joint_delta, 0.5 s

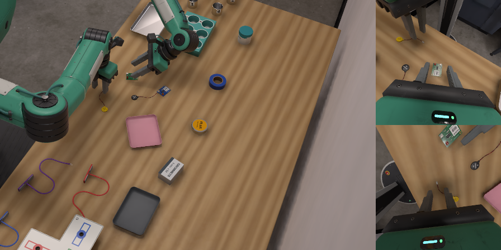R joints 96 16 -105 110 -89 75 -161, 460 23 838, -1 1 -100, 97 -26 -1, 30. L joints 92 26 -113 74 140 -95 56, 547 130 842, -72 -21 -66, -28 96 0, 46. Torso joints 545. Camera 867 -994 2127, -6 59 -80, 97 22 9

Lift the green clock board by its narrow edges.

R482487481487479483499500 L485490487485497513483500 T502
